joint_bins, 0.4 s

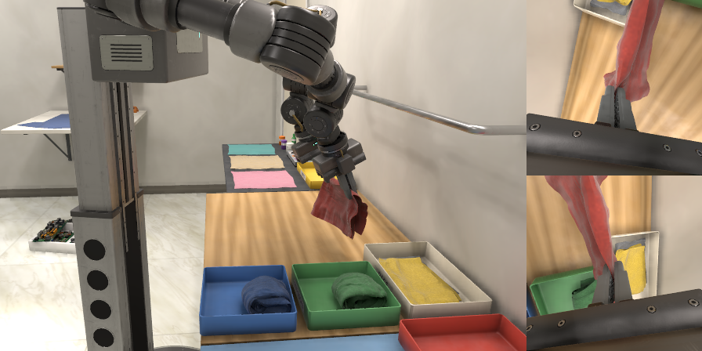R joints 75 20 -105 97 -49 -32 43, 543 -71 203, 36 24 -90, 83 36 42, 4. L joints 85 -3 -124 100 -69 -34 127, 490 55 203, 42 8 -90, -84 -35 -43, 3. Torso joints 940. Base. Camera 467 -1109 537, -13 95 -28, 99 14 1

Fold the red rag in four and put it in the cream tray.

128 128 128 128 128 128 127 6 128 128 128 128 128 128 127 0 128 128 128 99
